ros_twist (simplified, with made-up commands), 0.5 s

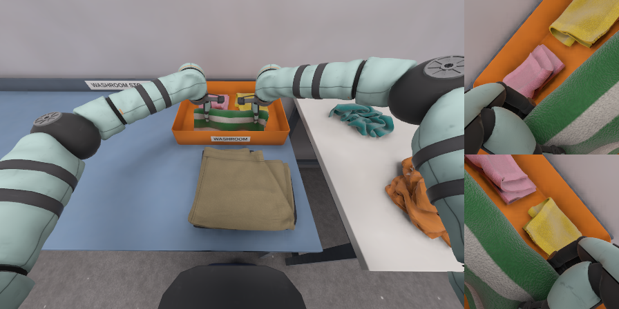R 677 -90 880, -9 0 -100, 100 0 -9, 23, tips 13 19 105, 17 55 106, 3 55 106. L 685 96 880, -8 0 -100, -100 0 8, 19, tips 13 -19 105, 18 -51 106, 4 -50 106. Base. Head 0 40. Camera 192 0 1279, 60 0 -80, 0 -100 0

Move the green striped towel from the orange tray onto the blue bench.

right_twist: {linear: {x: -0.008, y: -0.001, z: 0.049}, angular: {x: 0.00, y: -0.09, z: 0.00}}
right_gripper: {position: 0.008}
right_thumb: {thumb_x: 0.000, thumb_y: -0.001, thumb_z: 0.002}
right_index: {index_x: 0.000, index_y: 0.000, index_z: 0.000}
right_middle: {middle_x: 0.000, middle_y: 0.000, middle_z: 0.000}
left_twist: {linear: {x: -0.014, y: 0.001, z: 0.048}, angular: {x: 0.00, y: -0.09, z: 0.00}}
left_gripper: {position: 0.004}
left_thumb: {thumb_x: 0.000, thumb_y: 0.000, thumb_z: 0.000}
left_index: {index_x: 0.000, index_y: 0.000, index_z: 0.000}
left_middle: {middle_x: 0.000, middle_y: 0.000, middle_z: 0.000}
cmd_vel: {linear: {x: 0.000, y: 0.000}, angular: {z: 0.000}}
head: {pan: 0.00, tilt: 0.00}
